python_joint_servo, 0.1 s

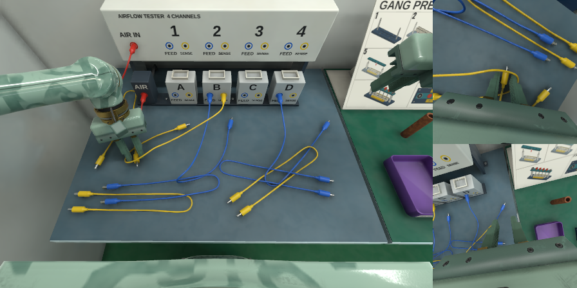R joints 130 74 -116 123 -123 89 -157, 471 -344 212, 35 0 -94, 0 -100 0, 26. L joints 84 48 -96 101 125 -98 -82, 412 219 21, -33 -11 -94, -29 96 0, 22. Torso joints 287. Base. Head 0 59. Camera 155 0 506, 51 0 -86, 0 -100 0
right.servo_j([2.274, 1.294, -2.033, 2.148, -2.144, 1.551, -2.735])
right.gripper.move(0.026)
left.servo_j([1.462, 0.830, -1.682, 1.755, 2.189, -1.703, -1.430])
left.gripper.move(0.022)
torso.move(0.287)
base.move(0.000, 0.000, 0.000)
head.move(0.002, 1.030)

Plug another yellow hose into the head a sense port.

right.servo_j([2.271, 1.293, -2.035, 2.148, -2.146, 1.547, -2.733])
left.servo_j([1.466, 0.825, -1.706, 1.744, 2.178, -1.675, -1.442])
torso.move(0.288)
